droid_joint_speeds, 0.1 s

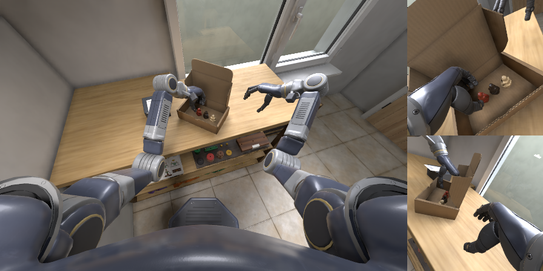R joints 19 44 8 72 49 -99 -50, 579 -236 905, 5 35 -93, 70 65 28, 72, tips 15 3 124, 21 90 126, 4 90 126, -13 91 121, -27 93 108. L joints -6 41 -5 76 26 -80 -20, 598 26 867, 0 -15 -99, -79 60 -9, 41, tips 15 -19 124, 21 -75 126, 4 -75 126, -12 -75 121, -27 -77 109. Torso joints 531. Base. Head 0 58. Camera 103 -1 1377, 53 0 -85, 0 -100 0

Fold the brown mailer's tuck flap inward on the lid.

[0.00, 0.00, 0.00, 0.00, 0.00, 0.00, 0.00, 0.25, 0.000, 0.000, 0.000, 0.000, 0.000, 0.000, 0.000, 0.000, 0.000, 0.000, 0.000, 0.000, 0.000, 0.000, 0.000, 0.03, -0.01, 0.03, 0.66, 0.05, -0.48, 0.22, 0.53, 0.000, 0.012, 0.000, 0.000, -0.019, 0.000, 0.000, -0.012, 0.000, 0.000, -0.018, 0.000, 0.000, -0.012, -0.005, 0.000, 0.000, 0.000, 0.00, 0.00, 0.00]
